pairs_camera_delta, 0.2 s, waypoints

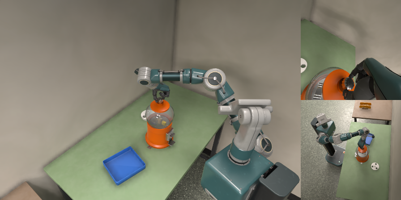R 56 -7 1206, 2 79 61, 82 -37 44, 17, tips 15 24 125, 15 69 126, 7 43 74, -10 40 66, -22 39 59. Base. Camera 1910, -1 -79 -61

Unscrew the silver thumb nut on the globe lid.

position x=+0 y=+1 z=+0 rotation rx=-0.1 ry=-3.2 rz=-2.5 grip=-17 thumb thumb_x=+2 thumb_y=+19 thumb_z=-5 index index_x=+3 index_y=-16 index_z=-5 middle middle_x=+0 middle_y=+0 middle_z=-3 ring ring_x=+0 ring_y=+0 ring_z=-3 little little_x=+1 little_y=+0 little_z=-2 | base forward=+0 left=+0 turn_left=+0.0
